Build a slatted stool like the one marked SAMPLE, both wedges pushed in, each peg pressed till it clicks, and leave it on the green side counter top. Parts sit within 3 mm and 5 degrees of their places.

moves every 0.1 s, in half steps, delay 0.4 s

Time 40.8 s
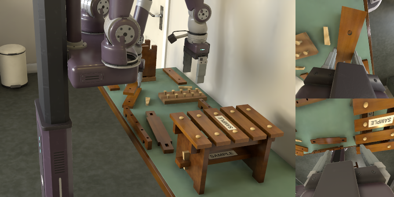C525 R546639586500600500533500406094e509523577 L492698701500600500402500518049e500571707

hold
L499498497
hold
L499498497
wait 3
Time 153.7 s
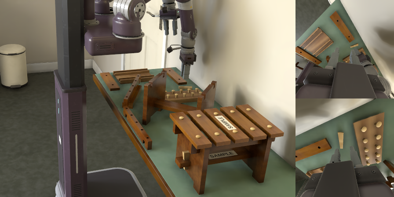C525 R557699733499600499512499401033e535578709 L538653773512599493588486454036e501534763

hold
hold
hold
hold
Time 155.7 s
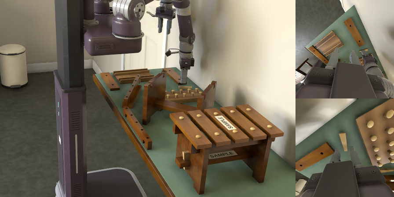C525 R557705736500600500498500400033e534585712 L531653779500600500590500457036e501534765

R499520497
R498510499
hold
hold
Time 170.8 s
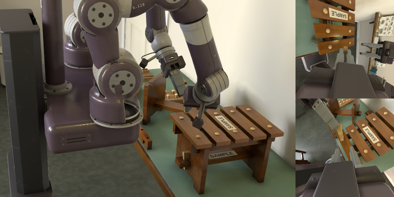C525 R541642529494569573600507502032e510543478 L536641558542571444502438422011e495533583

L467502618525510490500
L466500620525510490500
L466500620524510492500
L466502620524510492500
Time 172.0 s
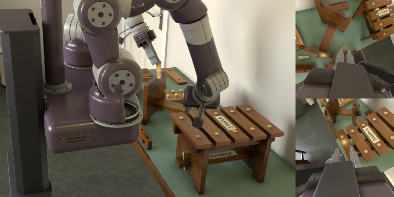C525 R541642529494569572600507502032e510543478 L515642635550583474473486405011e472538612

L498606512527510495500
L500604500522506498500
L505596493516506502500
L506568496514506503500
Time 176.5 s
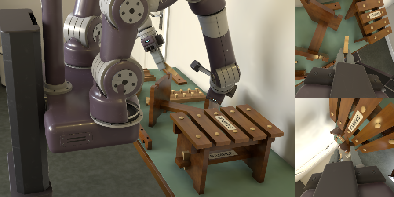C525 R560635543511560579458575448036e523539486 L524642614546582466473476407011e478536604

L556494384478494509500
L554496388478494509500
L548496400481494506500
L538496416483496504500
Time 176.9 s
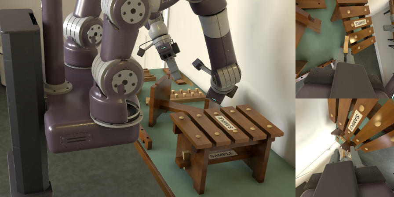C525 R561635543511560579454574450036e524539486 L536642589543578455479460410011e488535594

L527496440488496504500
L517498459492498504500
L508498479
L501498492498500499500
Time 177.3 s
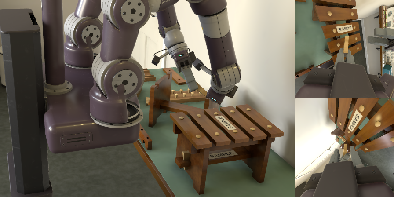C525 R561635543511560579454574450036e524539486 L548642566540574446486446417011e497537584

hold
hold
L498498499
R498498499
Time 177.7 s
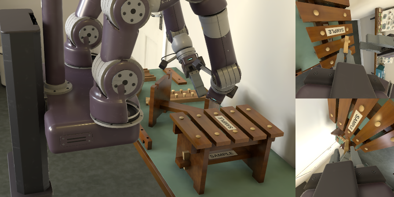C525 R561635543511560579455574450036e524539486 L553642556539572442489441420011e501538579

R497498501
R496498500 L497498501
hold
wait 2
R498498499
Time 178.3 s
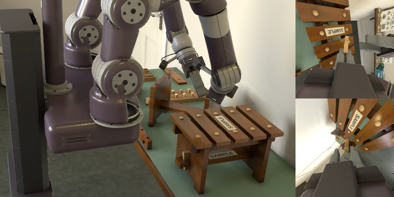C525 R561635544511560579455574450036e524539486 L553642556539571442489441420011e501539579

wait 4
R497510509503508510500e500514506 Le494506498
R497520520504514518500
R497526526503516520500
R498526529503516520500
R498526527503512514500
R500520523
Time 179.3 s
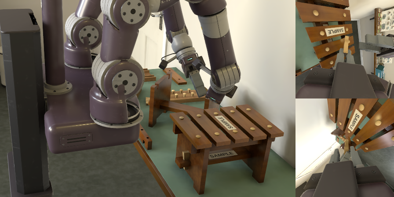C525 R561636544511560580451573452036e523540487 L553641557539571442489441420011e500539579

R501516522
R499514519
R498508512
R499502504
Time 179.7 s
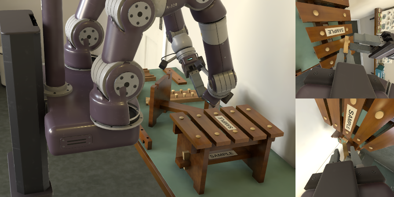C525 R561642551511559580437566459036e526545492 L553641557539571442489441420011e500539579

hold
hold
R499498497500500500464
hold
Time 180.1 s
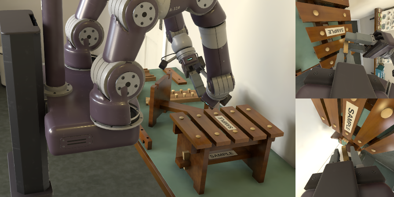C525 R561645555511559580437566460036e528548495 L552641557539571442489441420011e500539579

R498498499
hold
hold
hold
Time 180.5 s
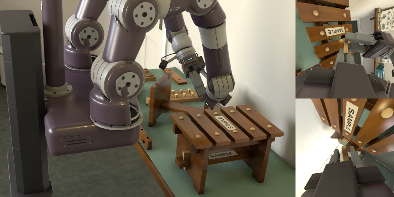C525 R561645555511559580437566460036e528548495 L552641557539571442489441420011e500539579

L499498497500500500521
hold
hold
L498500499
L493492506
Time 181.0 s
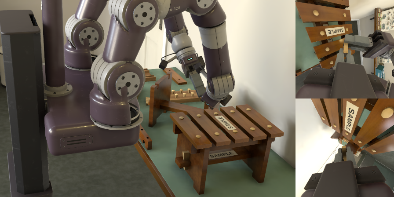C525 R561645555511559580437566460015e528548495 L552641557539571442489441420012e500539579

L485476518
L475462527500496500500
L465456532497492501500
L457464524492480505500
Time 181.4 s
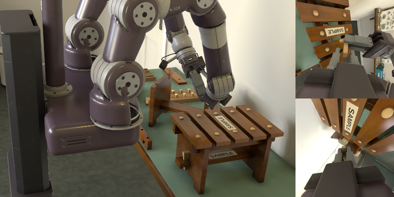C525 R561645555511559580437566460015e528548495 L552641557539571442489441420032e500539579

L450480507485462512500
L445494494482458513500
L440498488488470510500
R494500498500502504500 L443500487493484506500
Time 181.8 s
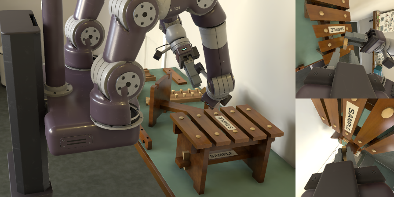C525 R561645555511559580437566460015e528548495 L547634563542571443493440421032e493534581

R486502497500504513500 L452502491497494503500
R474504495498508523500 L467502492
R464508493498512535500 L484502496
R452512491496514545500
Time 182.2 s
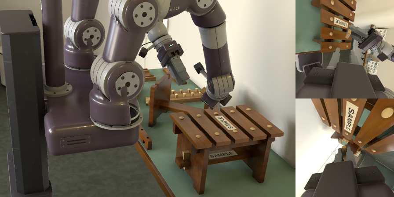C525 R561645555511559580436566460015e528548495 L535632562550568447517432429032e484530580

R447514489492516550500
R444514485489516552500
R445512482489516552500
R449510483490516545500
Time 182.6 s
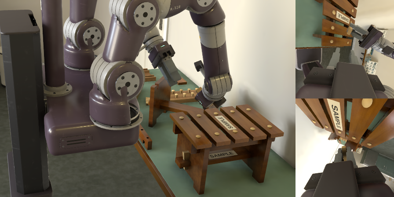C525 R555647554504562578421550465015e528548495 L530633561551568447519432430032e481529579

R457508484489514536500
R466506487490510528500
R476504489492508521500
R486500493495504513500
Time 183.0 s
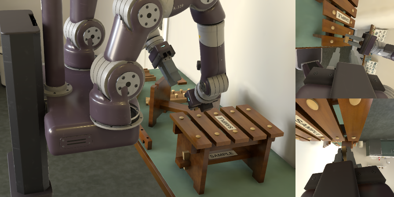C525 R543650551490566574405515473015e529546497 L530633561551568447519432429032e481529579

hold
R498498499500500500500
hold
hold
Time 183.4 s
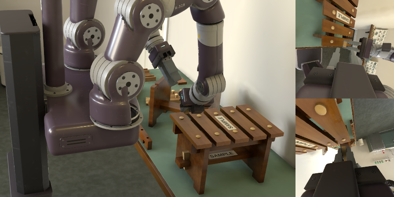C525 R537651549482568571402494481015e530546498 L530633561551568447519432429032e481529579

hold
hold
hold
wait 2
L505508491
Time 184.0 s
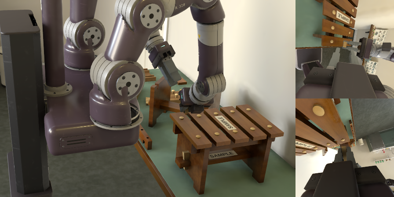C525 R537651549482568571402493481015e530545498 L530633561551568447519432429032e481529579

L514520484
L518526481
L518524481
L515520482
L513518483
L510516485500500500500
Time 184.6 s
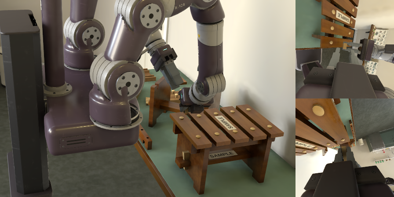C525 R537651549482569570402493481015e530545498 L532636559550568447519432429032e483531579

L507514486
L505508491
hold
hold
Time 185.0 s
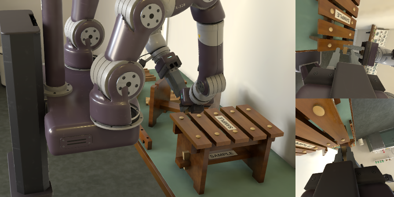C525 R537651549482569571402493481015e530545498 L536641556550568447519432429032e489535579

L496498500500500500468
hold
L498498499
hold
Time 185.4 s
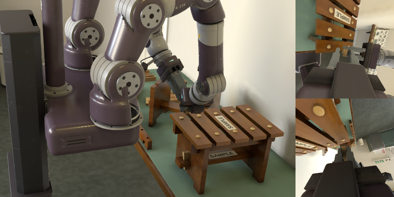C525 R537651549482568571402493481015e530545498 L537643554550568447519432429032e491537578

hold
hold
R496500499500500500517
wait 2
R499498497
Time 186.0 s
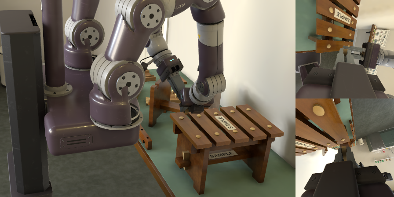C525 R537651549482568571402493481015e530546498 L537643554550568447519431430011e491537578

R501492492
R502484484
R505474474
R507466464
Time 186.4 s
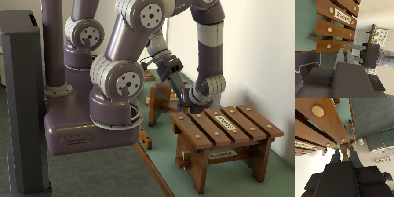C525 R537652549482568571402493481032e530546498 L537643554550568447519432430011e491537578

R508466467
R505474474
R502484484 L497498509503502499500
L490498528506504496500
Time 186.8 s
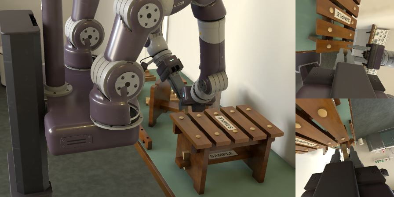C525 R538648545482568571402493481032e529543495 L537643555550568447519432430011e491537578

L480500554511506493500
L473500579518508492500
L467500601525510490500
R498498499 L464502615528512489500
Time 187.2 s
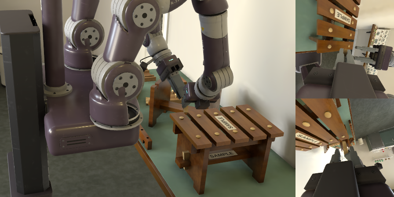C525 R539643539482568571402493481032e527539490 L536643556550569447517432428011e491537579

Re498500499 L462502618529514491500e468496552
L464502621529514491500
L463502623531514492500
L462502620531514492500
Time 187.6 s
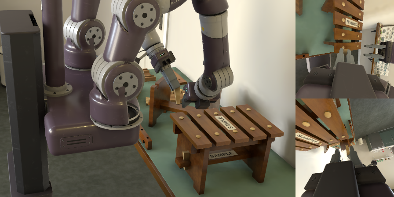C525 R539643540482568571402493481032e527538490 L531643575552572454508442419011e485536586

L462502620531516492500
L462502620531516492500
L461500622530514494500
L461500622530514494500
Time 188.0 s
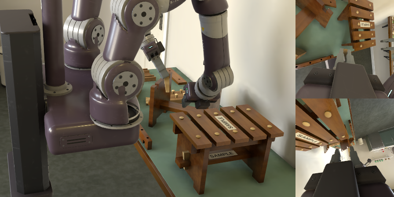C525 R539643540482568571402493481032e527539489 L523643601553577464495460408011e477536597

L463508623532516495500
L462520620534518494500
L467544607538518495500
L472572586540518496500
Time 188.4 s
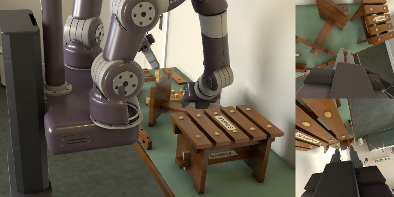C525 R539643540482568571402493481032e527539489 L514643627554580474483481403011e471539606

L482586560537518497500
Re498500499 L491584531530514499500e500560534
L494570511522510499500
L497550501515506499500
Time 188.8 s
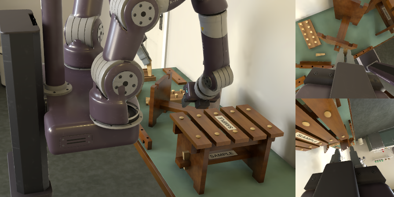C525 R539643540482568571402493481032e527539489 L507651652555583487469505405011e466547616

L498528499511504500500
L499512497
hold
hold
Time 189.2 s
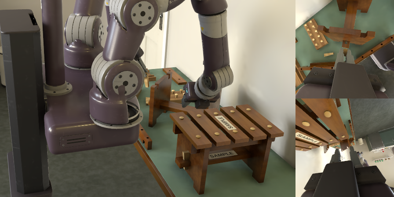C525 R539643540482568571402493481032e527539489 L505668658555583497460523411011e466560624

hold
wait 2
R500498496 L500496496
hold
hold
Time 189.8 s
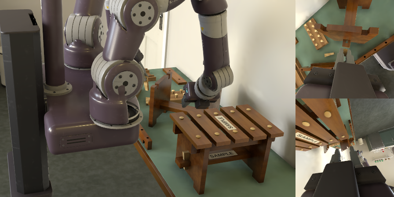C525 R539643540482568571402493481032e527539489 L505670658555584499459526413011e466563624

hold
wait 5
L509504493
L521512489
L529520485503498499500
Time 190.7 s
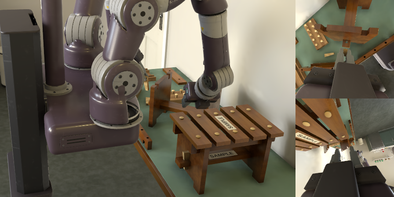C525 R539643540482568571402493481032e527539489 L506670658555584499459526413011e466562624

L533522485
L528518487
L519512488
L507506492
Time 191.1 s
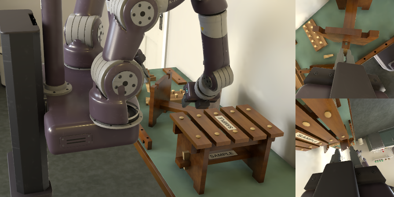C525 R539643540482568571402493481032e527539489 L509672657555584499459526413011e468564624

hold
hold
hold
hold
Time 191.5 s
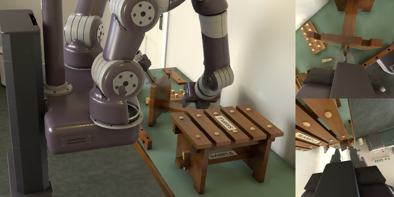C525 R539643540482568571402493481032e527539489 L514676655555583500460527413011e472567623

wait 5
L503500497e502508494
Re504500501 L506504496e500510487
L507506494e501512492
L506506496e504508500
L504508495500498500500
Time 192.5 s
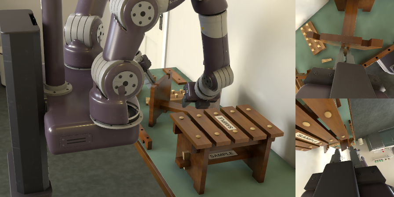C525 R539643540482568571402493481032e527539489 L514677655555583500460527413011e472567623

L501506496
L501506496
L501506496
Re502500501 L500506496e498514493
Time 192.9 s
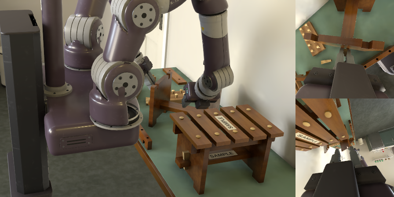C525 R539643540482568571402493481032e527539489 L516678654555583500460527412011e473570622

L499506497497500501500e500514496
L499502497495500502500e501508503
L500500500492500504500e507506511
L501500503490500505500
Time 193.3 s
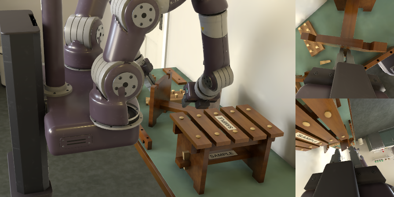C525 R539643540482568571402493481032e527538489 L516680654555583500460527412011e473571622

L501502503488500504500
L500500504490500505500
L500500504490500505500
L503500503490500505500
